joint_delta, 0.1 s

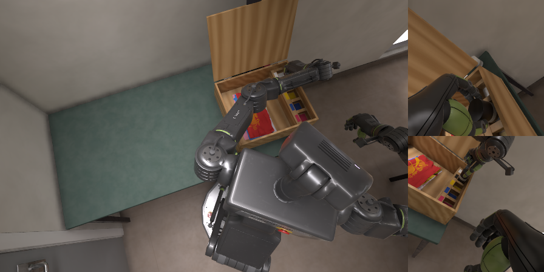R joints 64 80 -66 133 71 -57 25, 391 -250 213, 0 0 -100, 86 51 0, 38, tips 8 6 124, 21 62 125, 4 57 125, -12 58 122, -28 59 109. L joints 73 -8 -75 44 29 -99 86, 606 19 135, -12 13 -98, -75 -66 1, 34, tips 15 -21 124, 24 -70 126, 6 -70 125, -10 -43 56, -22 -41 51. Torso joints 470. Base. Camera -123 153 1194, 30 14 -95, 33 -94 -3

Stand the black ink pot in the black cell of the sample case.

R499500499500498502500500t500500500i500500500m500500500r500500500l500500500 L502498482490516513507486t501486497i499509498m500505498r499500500l501500500 T501 B500500500
